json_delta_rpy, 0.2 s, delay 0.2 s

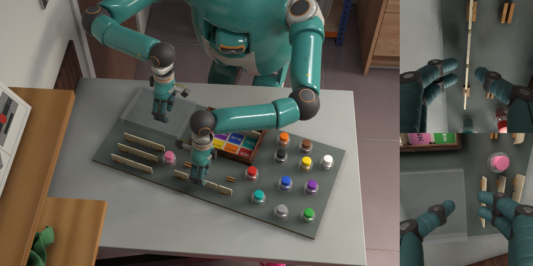R 488 -43 147, 7 1 -100, 99 7 8, 29, tips 0 -24 145, 12 22 146, -12 22 146. L 600 138 66, 7 1 -100, -100 -6 -7, 22, tips 0 20 145, 12 -19 147, -12 -19 147. Base. Camera 1479 630 1577, -53 -30 -79, -45 89 -3

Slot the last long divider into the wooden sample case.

{"left": {"position": {"x": 0.2, "y": 0.1, "z": -9.6}, "grip": 0.10, "thumb": {"thumb_x": 0.0, "thumb_y": -3.4, "thumb_z": 0.2}, "index": {"index_x": 0.0, "index_y": 5.9, "index_z": 0.0}, "middle": {"middle_x": 0.0, "middle_y": 5.9, "middle_z": 0.0}}}
